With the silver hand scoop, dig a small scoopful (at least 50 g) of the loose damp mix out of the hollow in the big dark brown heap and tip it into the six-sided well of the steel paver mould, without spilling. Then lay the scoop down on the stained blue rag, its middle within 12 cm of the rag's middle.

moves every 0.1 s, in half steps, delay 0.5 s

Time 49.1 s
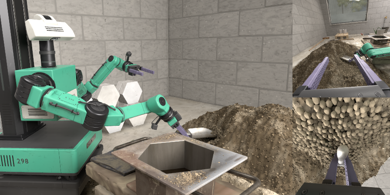C512 R548609534561576522487482598017e451563477 L502539602573517433432500426080e399572629

R521506500505502474500
R523502500504502472500
R520496498504502470500
R512486499503502468500
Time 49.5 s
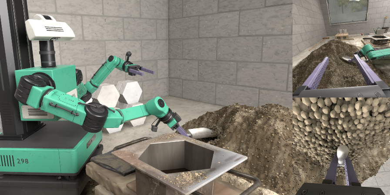C512 R549610534564573522487483598017e451565477 L502539602573517433432500426080e399572629

R502474501505500467500
R492462502505498467500
R483454499505500467500
R472448498505500467500
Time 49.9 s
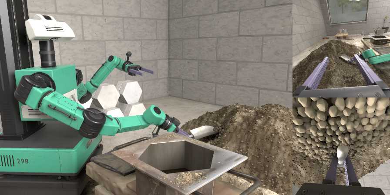C512 R553612534578558523484483597017e448570476 L502539602573517433432500426080e399572629

R466446497504500470500e477522469
R470454498502500477500
R479466500502500485500
R487480499502500491500
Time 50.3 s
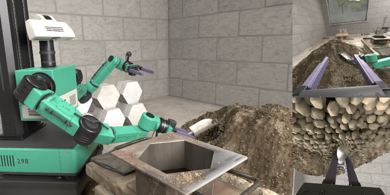C512 R552606534589538524480485597017e443576474 L502539602573517433432500426080e399572629

hold
hold
hold
R500496500
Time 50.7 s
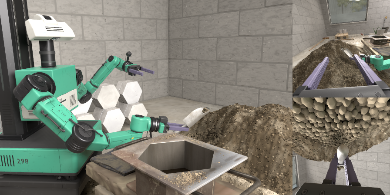C512 R546596534595520525477487596017e438581468 L502539602573517433432500426080e399572629

hold
hold
hold
hold
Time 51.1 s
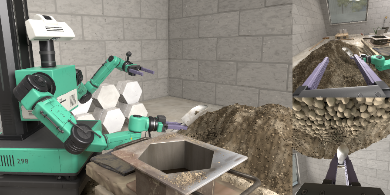C512 R545595534595517525477487596017e437582467 L502539602573517433432500426080e399572629

hold
hold
hold
hold
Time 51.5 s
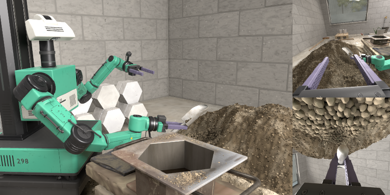C512 R545595534595517525477487596017e437582467 L502539602573517433432500426080e399572629

hold
hold
hold
hold
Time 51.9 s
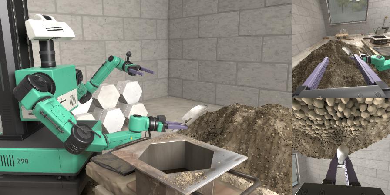C512 R545595534595517525477487596017e437582467 L502539602573517433432500426080e399572629

hold
hold
R492496500501500504500
R480496502501498510500
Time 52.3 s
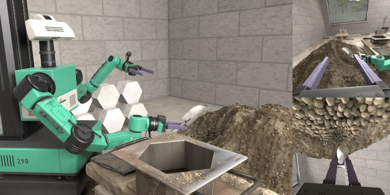C512 R545595534595517525477487596017e437582467 L502539602573517433432500426080e399572629

R465498502497498520500
R452500501495498526500
R443502506495498533500
R440504507493498535500
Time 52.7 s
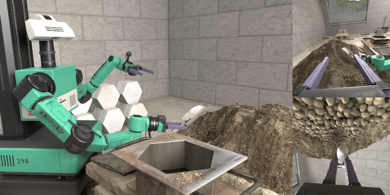C512 R545595534595518525477487596017e437582467 L502539602573517433432500426080e399572629

R439502505491496536500e515480485
R443500504493496535500e516478491
R445500503493496535500e516480499
R445500505491496536500e518482505
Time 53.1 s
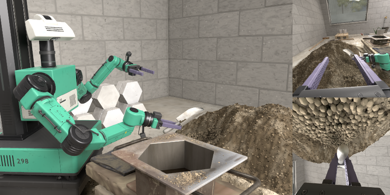C512 R536595534591534526478485596017e437581463 L502539602573517433432500426080e399572629

R449502502491496536500e517482510
R450502500493496535500e516484512
R454504499493496535500e516484512
R456504498493496535500
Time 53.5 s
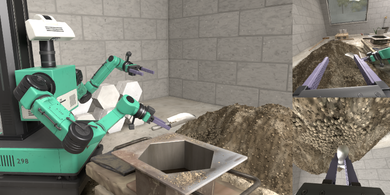C512 R523596535577558526480484597017e439578459 L502539602573517433432500426080e399572629

R458504497493498535500
R462506498493498533500
R477506500493496527500
R492506502495498520500
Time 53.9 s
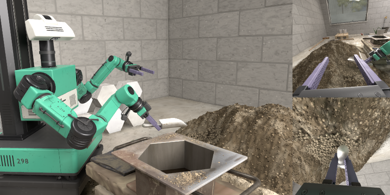C512 R512597536558578524481484597017e442574460 L502539602573517433432500426080e399572629

R509506504
R524508506499500502500
R529510506
R529508506
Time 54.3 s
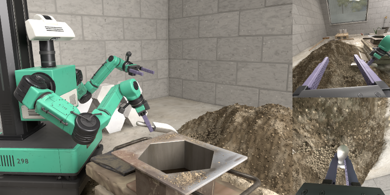C512 R504599536536591521482485597017e445571464 L502539602573517433432500426080e399572629

R526508505501500498500
R524506506
R524506504
R522508504
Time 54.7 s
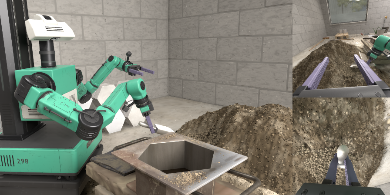C512 R507602537528594519483486597017e448569468 L502539602573517433432500426080e399572629

R523508506
R524506506
R524506506
R522508504
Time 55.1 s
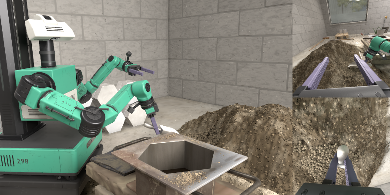C512 R512604538529594519482486597017e449568471 L502539602573517433432500426080e399572629

R523508506
R524510506
R524510506
R524508506
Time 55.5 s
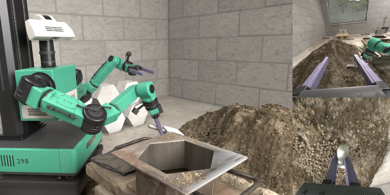C512 R517605539529594519483485597017e450566475 L502539602573517433432500426080e399572629

R524506506
R522508504
R516506504
R511502501
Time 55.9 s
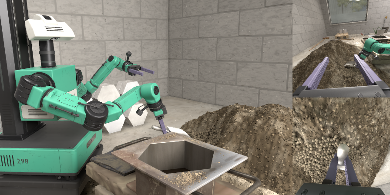C512 R522607540529594519482485597017e451564479 L502539602573517433432500426080e399572629

hold
R502500499
hold
hold
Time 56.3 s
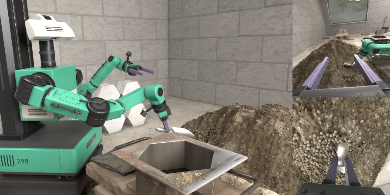C512 R526609541529594519482485597017e452562483 L502539602573517433432500426080e399572629

hold
hold
hold
hold
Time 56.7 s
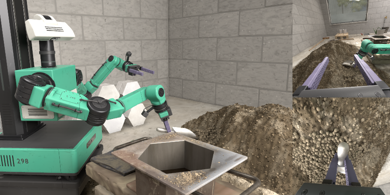C512 R527609542529594519482485597017e452561484 L502539602573517433432500426080e399572629

hold
hold
hold
hold
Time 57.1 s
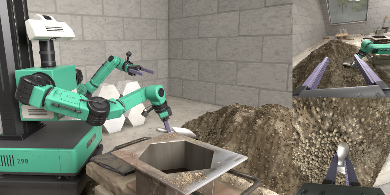C512 R527609542529594519482485597017e452561484 L502539602573517433432500426080e399572629

hold
hold
hold
hold
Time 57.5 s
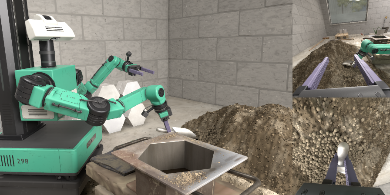C512 R527609542529594519482485597017e452561484 L502539602573517433432500426080e399572629

hold
hold
hold
hold
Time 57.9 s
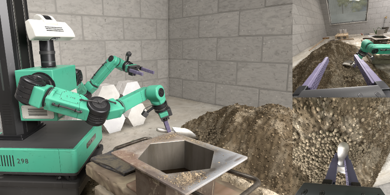C512 R527609542529594519482485597017e452561484 L502539602573517433432500426080e399572629

hold
hold
hold
hold
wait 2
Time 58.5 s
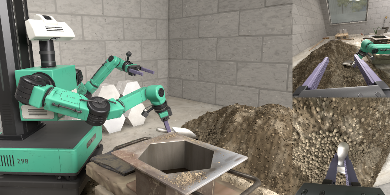C512 R527609542529594519482485597017e452561484 L502539602573517433432500426080e399572629

hold
hold
hold
hold
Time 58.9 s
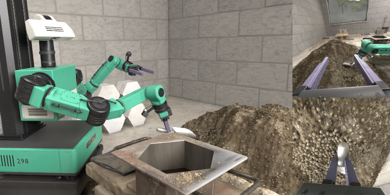C512 R527609542529594519482485597017e452561484 L502539602573517433432500426080e399572629

hold
hold
hold
hold
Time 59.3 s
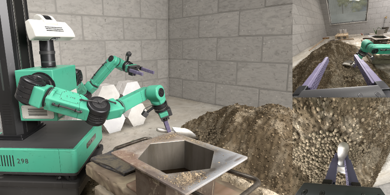C512 R527609542529594519482485597017e452561484 L502539602573517433432500426080e399572629

hold
hold
hold
hold
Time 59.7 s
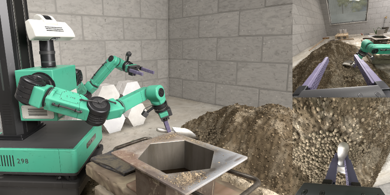C512 R527609542529594519482485597017e452561484 L502539602573517433432500426080e399572629

hold
hold
hold
hold
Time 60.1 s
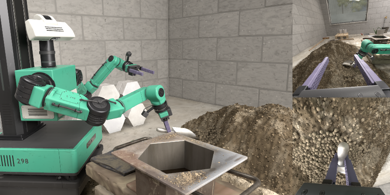C512 R527609542529594519482485597017e452561484 L502539602573517433432500426080e399572629

hold
hold
hold
hold
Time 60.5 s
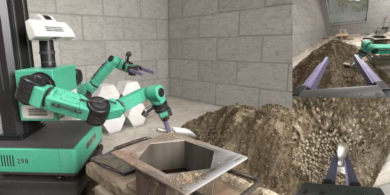C512 R527609542529594519482485597017e452561484 L502539602573517433432500426080e399572629

hold
hold
hold
hold
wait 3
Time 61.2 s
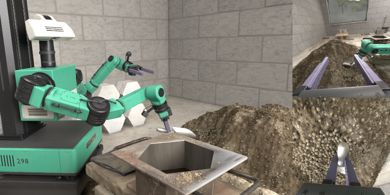C512 R527609542529594519482485597017e452561484 L502539602573517433432500426080e399572629

hold
hold
hold
hold
hold
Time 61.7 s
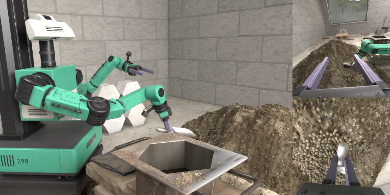C512 R527609542529594519482485597017e452561484 L502539602573517433432500426080e399572629

hold
hold
hold
hold
hold
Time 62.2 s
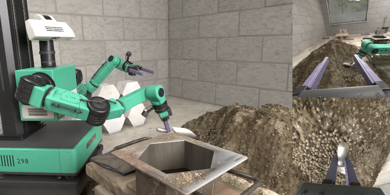C512 R527609542529594519482485597017e452561484 L502539602573517433432500426080e399572629

hold
hold
hold
hold
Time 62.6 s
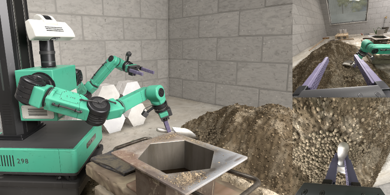C512 R527609542529594519482485597017e452561484 L502539602573517433432500426080e399572629

hold
hold
hold
hold
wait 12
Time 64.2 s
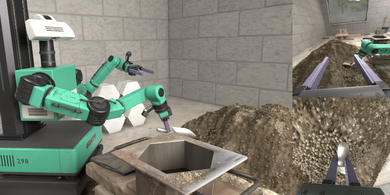C512 R527609542529594519482485597017e452561484 L502539602573517433432500426080e399572629

hold
hold
hold
hold
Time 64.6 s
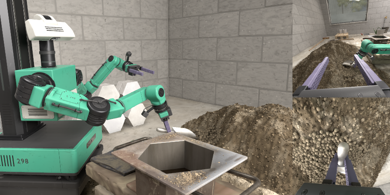C512 R527609542529594519482485597017e452561484 L502539602573517433432500426080e399572629

hold
hold
hold
hold
hold
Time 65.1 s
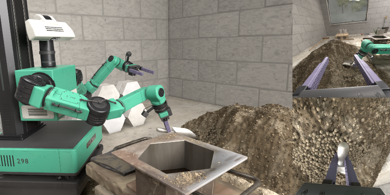C512 R527609542529594519482485597017e452561484 L502539602573517433432500426080e399572629

hold
hold
hold
hold
